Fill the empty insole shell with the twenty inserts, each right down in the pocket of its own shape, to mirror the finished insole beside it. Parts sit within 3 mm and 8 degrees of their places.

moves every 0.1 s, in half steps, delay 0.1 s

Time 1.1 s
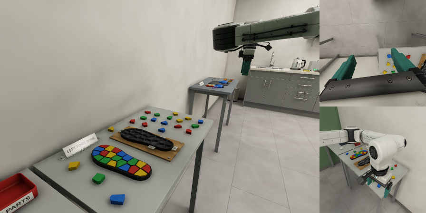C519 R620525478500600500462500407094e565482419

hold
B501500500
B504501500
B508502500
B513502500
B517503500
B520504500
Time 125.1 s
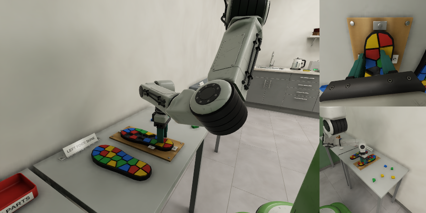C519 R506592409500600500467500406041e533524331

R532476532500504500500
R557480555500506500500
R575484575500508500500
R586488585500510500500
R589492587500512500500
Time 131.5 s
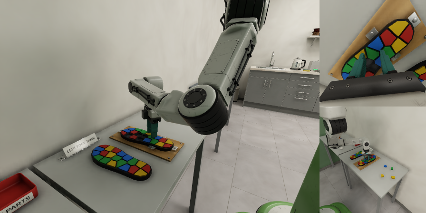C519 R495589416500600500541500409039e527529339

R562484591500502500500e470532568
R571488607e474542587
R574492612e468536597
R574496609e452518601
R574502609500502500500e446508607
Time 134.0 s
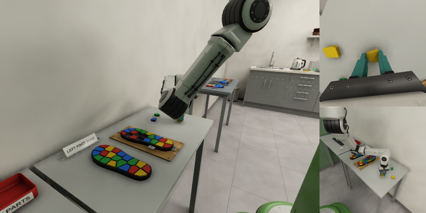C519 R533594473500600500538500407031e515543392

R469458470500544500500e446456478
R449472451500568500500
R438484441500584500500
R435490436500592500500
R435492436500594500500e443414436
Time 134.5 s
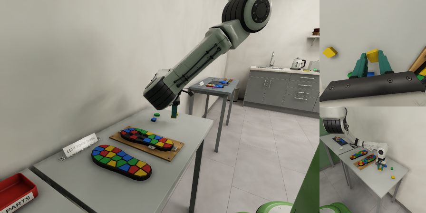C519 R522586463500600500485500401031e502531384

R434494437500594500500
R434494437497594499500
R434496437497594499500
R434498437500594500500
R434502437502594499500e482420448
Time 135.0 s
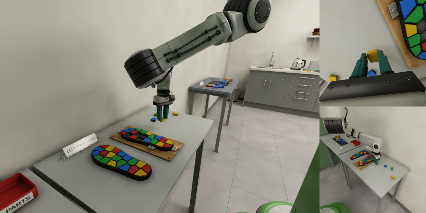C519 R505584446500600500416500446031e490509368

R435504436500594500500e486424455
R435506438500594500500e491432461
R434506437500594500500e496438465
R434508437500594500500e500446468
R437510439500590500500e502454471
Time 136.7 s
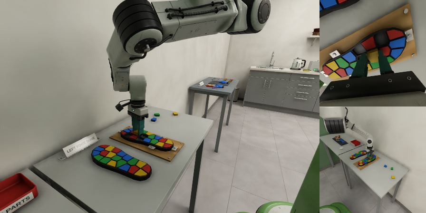C519 R477590419500600500429500570031e488484352

R500514500
R500510500
hold
hold
R500500500499500498500
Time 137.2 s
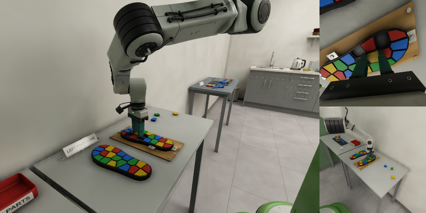C519 R477593419500600500429500570031e488487353

hold
hold
hold
R500500500500500500510
R500500500500500500506
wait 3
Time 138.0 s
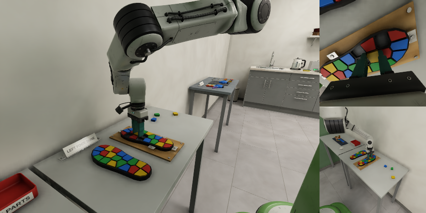C519 R477593419501600500429500570034e488487353

hold
R500492500
R500480500
R504472516500496500504
R514474545500488500500
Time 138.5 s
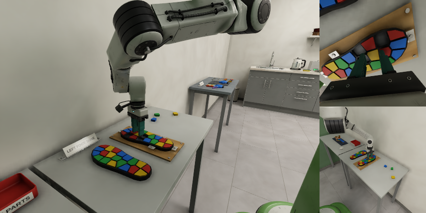C519 R477590420500600500428500570037e488486352

R524480578500480500500e475506556
R532484604500474500500e470516580
R535488618500470500500e471526598
R537496624500468500500e476534603
R537502624500468500500e482534609
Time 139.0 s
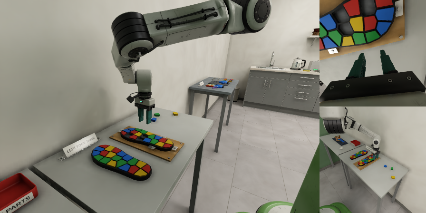C519 R484586444500600500415500553041e482488368

R536508622500468500500
R532518608500472500500
R525532585501478502500
R516530553501486502500
R508516523
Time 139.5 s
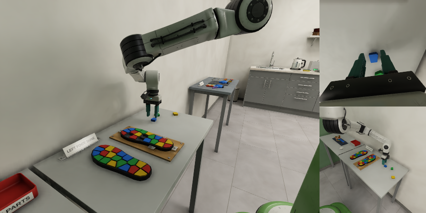C519 R492591470500600500405500531041e481498394

hold
hold
R500498500
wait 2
R500518500
R498532501500498500460
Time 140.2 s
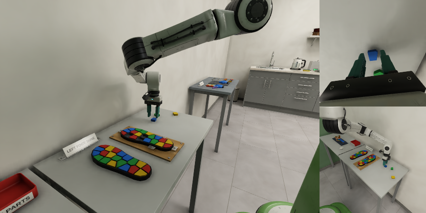C519 R493592472500600500405500530041e482500397

R500526500
hold
R500500500
R500500500
hold
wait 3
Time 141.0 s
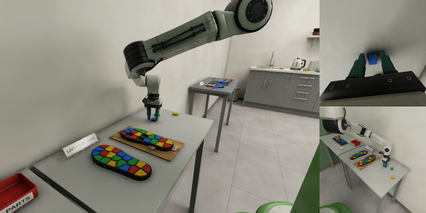C519 R493597472500600500404500529040e483503398

hold
hold
hold
R500496500e497490502
R500476500
R500456496500504500500
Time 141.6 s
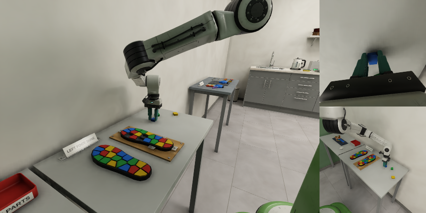C519 R493596472500600500404500529028e483502398

R496450472500520500500
R486456443500542500500
R479468415500562500500e488450424
R477480396499578498500e494446413
R475490388499584498500e502448407
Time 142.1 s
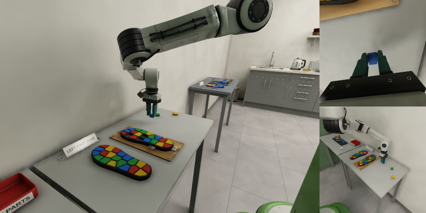C519 R490586462500600500416499554028e479493387

R474494386500586500500e509452407
R474500386500586500500e514452411
R474504386500586500500
R474508386500586500500e529472414
R476512389500584500500e545504402
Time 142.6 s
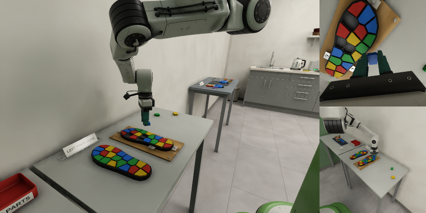C519 R483585432500600500477500597028e482480364

R480516410500570500500e548522415
R485518435498550501500e534516446
R492514466498528501500e512504481
hold
hold
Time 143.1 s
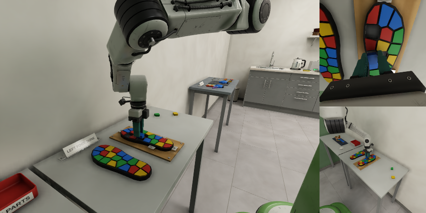C519 R479589412500600500529500596028e491481346

hold
R500498500
hold
R500502500
R501506502
R501512502
R500514500
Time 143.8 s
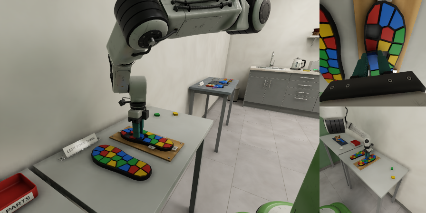C519 R479590412500600500530500595028e491482346

R500514500
R500510500
R500506500
hold
hold
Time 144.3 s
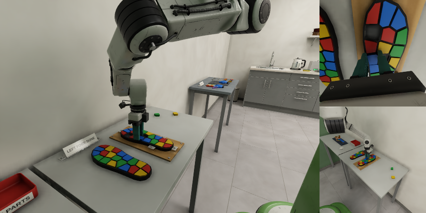C519 R479593412500600500530500595028e491484347

hold
R500498500500500500510
R500498500500500500505
hold
R500500500
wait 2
R500492500
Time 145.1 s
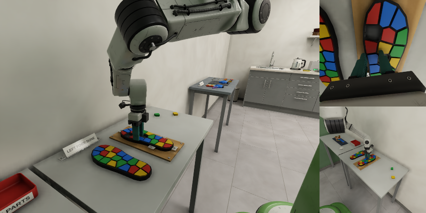C519 R478593412500600500530500595033e491484347

R500480500
R505474518500504500511
R511476547500512500500
R520482583500522500500
R526486610500528500500
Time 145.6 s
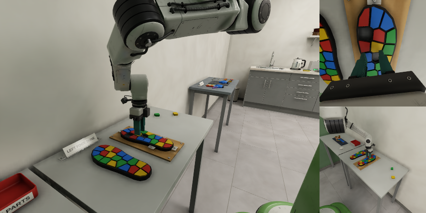C519 R480588418500600500535500594037e489482349

R531488625500530500500e456512608
R531490630500532500500e460510620
R532494632500532500500e468512622
R531498630500532500500e480520622
R531500630502532499500e490522623
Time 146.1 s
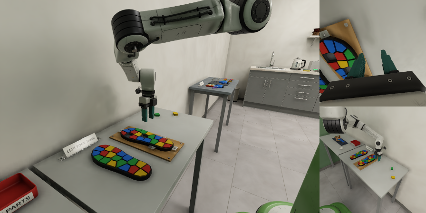C519 R488586451500600499560500580044e479485377

R531504630502532499500e499520623
R531508630501532502500e508520627
R531510630501532502500e518522628
R527518616501528502500e524524611
R521528589502522499500e527528584
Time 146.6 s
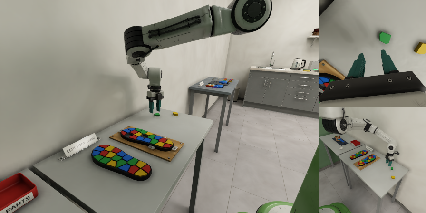C519 R496588485500600500581500559044e480490410

R513528555502514499500
R505514525
hold
hold
hold
R497506502
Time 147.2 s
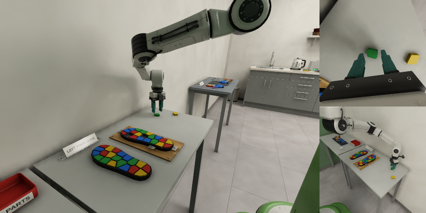C519 R498592495500600500585500552044e484495423

R497514506
R499522505
R501524502498500501460
R499516498498500501460
R500506500501500502460
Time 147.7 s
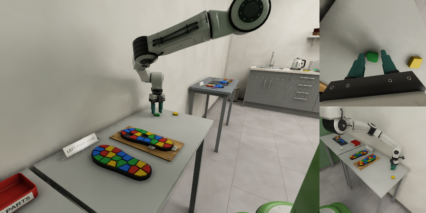C519 R498596496500600500585500552044e486498424

hold
R502498499500500500500
R500498500500500500463
R500498500
hold
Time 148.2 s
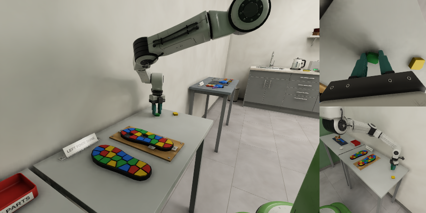C519 R498597496499600500585500552032e486498424

R500496500
R500476500
R500456496499496498500
R496450472499478498500
R492458447500454500500e474468443
R486470420500430500500e473472421
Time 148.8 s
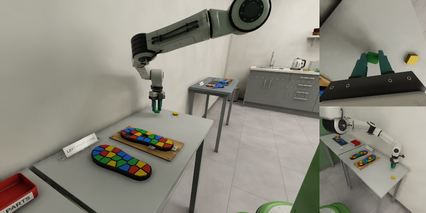C519 R498590494500600500582500558032e483494421

R484482401500416500500
R482490393499408498500
R482492393499406498500
R482494393497406499500e501498389
R483496390498406501500e508498389
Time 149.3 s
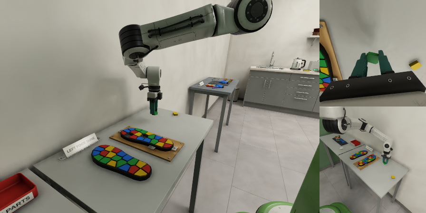C519 R493585469500600501522499598032e479491395

R483500390498404501500e518502386
R482504393500404500500e527506386
R483504394500406500500
R482508393499406498500
R482508393499406498500
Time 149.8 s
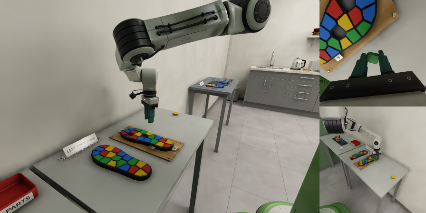C519 R488585441500600500440500580032e484492365

R483510394500410500500
R488514415500426500500
R490518439500446500500e538510450
R494512469498470501500e518504478
R497504488
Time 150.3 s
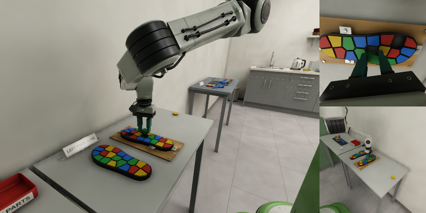C519 R485588417500600501402500521032e498496342

hold
hold
hold
R499504498
R499508498
R499512498
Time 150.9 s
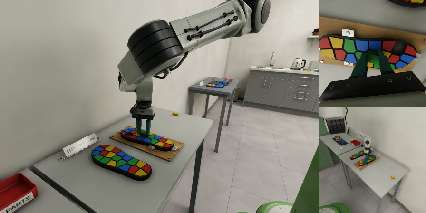C519 R484589415500600500401500517032e499496341

R502514499
R502514499
R500510500
hold
R500502500500500500500
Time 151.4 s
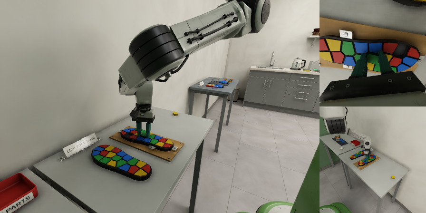C519 R484593415500600500401500517032e499498342

R500500500
hold
hold
R500500500500500500510
R500500500500500500506
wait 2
R500492500
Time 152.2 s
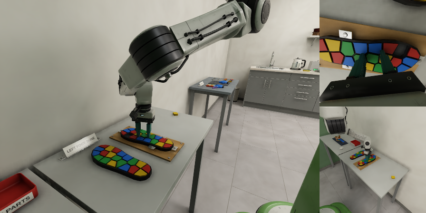C519 R484593415500600500401500517042e499498342

R500478500
R508472514500498500504
R524478542500494500500
R540484574500492500500
R551486597500488500500e465530575
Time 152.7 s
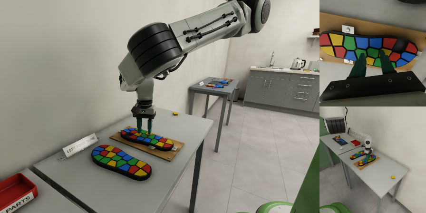C519 R486588419500600500401500515038e498497343

R558488610500486500500e463536593
R562490616500486500500e467542604
R564494615500486500500e475546609
R561496615500484500500e482544614
R560498613500484500500
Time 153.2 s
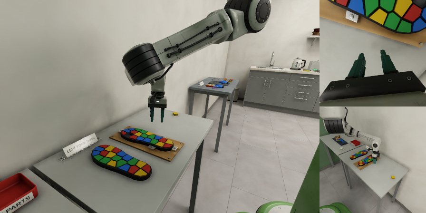C519 R501586447500600500400500503042e489507367

R561500615500486500500
R561504615500486500500
R561506615500486500500e515530623
R561508615502486499500e522522623
R561508615503486501500e530518621
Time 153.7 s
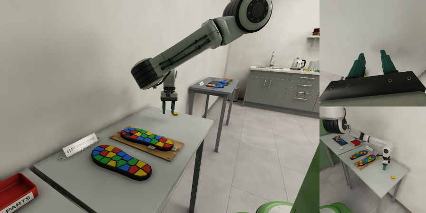C519 R517586476500600499401500489042e490517399

R556516602501486502500e537518605
R543528579500490500500e537516580
R526528550502494499500
R508514523
hold
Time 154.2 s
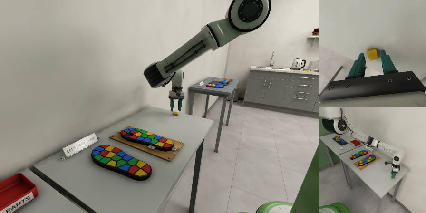C519 R530592499501600499402500479042e499522424

hold
R499500498
R499502498
R500518500500498500500
R500532500501498502460
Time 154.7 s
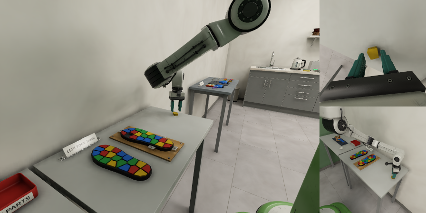C519 R530592500501600500402501479042e499522424

R500526500501498502460
R500508500500500500460
hold
hold
R500500500500500500466
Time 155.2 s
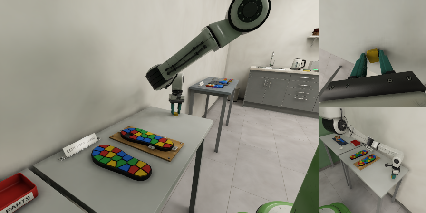C519 R530597500500600500402500478031e501524424

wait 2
R500496500
R500476500
R497456495500496500500
R482450476500482500500
R461458453500464500500e475494445
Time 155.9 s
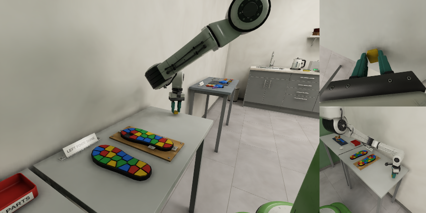C519 R530592500500600500403500477030e500523423

R443472429500444500500e477504416
R431484413500432500500e488514394
R426490404497426499500e499518385
R426492404497424499500e507516388
R426494404498424501500e516516392
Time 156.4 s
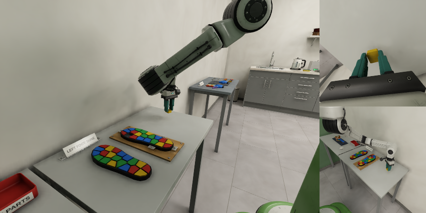C519 R515585481500600501425500433030e495524400

R426496404500426500500e523514395
R425498405500426500500
R425500405498426501500
R426500404498426501500
R425502405500426500500e541510426
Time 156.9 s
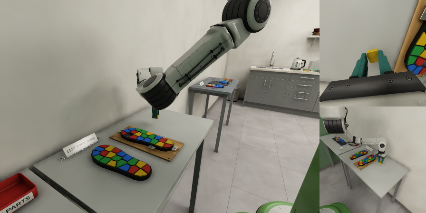C519 R495585456500600500485500401030e502528374

R425506405500424500500e538508434
R425508405500424500500e540508445
R426508404498426501500e539508455
R428510407498428501500e535508464
R440514424500440500500
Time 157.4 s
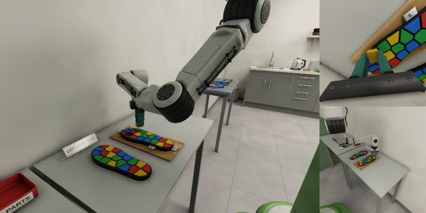C519 R475586431500600500551500414030e513531357

R456516444500458500500
R479510471500478500500
R492504491
hold
hold
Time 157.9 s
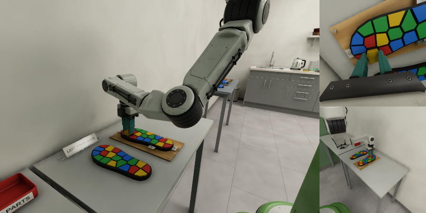C519 R466589419500600500576500435030e517533354

hold
hold
hold
R501498502
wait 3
R500504500
R500508500
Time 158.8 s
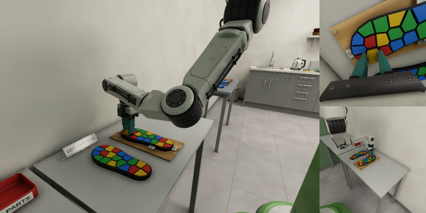C519 R466589419500600500576500435030e517533354

R501512502
R501512502
R500512500
R500510500
hold
